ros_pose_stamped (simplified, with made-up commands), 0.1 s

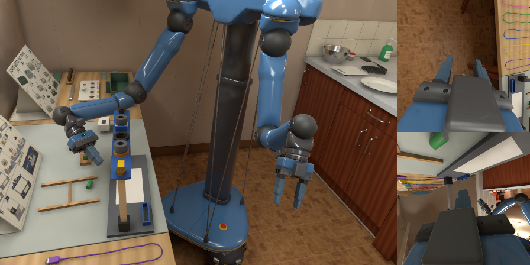R 622 -198 115, 10 85 -52, -99 7 -8, 0. L 541 465 213, 56 14 -81, 47 -87 18, 51. Base. Camera 1248 516 813, -76 -38 -52, -49 87 8
right_pose: {position: {x: 0.6220, y: -0.1982, z: 0.1154}, orientation: {x: -0.610, y: 0.622, z: 0.309, w: 0.382}}
right_gripper: {position: 0.0000}
left_pose: {position: {x: 0.5407, y: 0.4654, z: 0.2135}, orientation: {x: 0.917, y: 0.258, z: 0.304, w: 0.011}}
left_gripper: {position: 0.0514}
base: {forward: 0.0000, left: 0.0000, turn_left: 0.000}

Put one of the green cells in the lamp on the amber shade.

right_pose: {position: {x: 0.6218, y: -0.1985, z: 0.1155}, orientation: {x: -0.610, y: 0.622, z: 0.309, w: 0.382}}
left_pose: {position: {x: 0.5409, y: 0.4657, z: 0.2135}, orientation: {x: 0.917, y: 0.258, z: 0.304, w: 0.011}}
base: {forward: 0.0001, left: -0.0001, turn_left: 0.000}
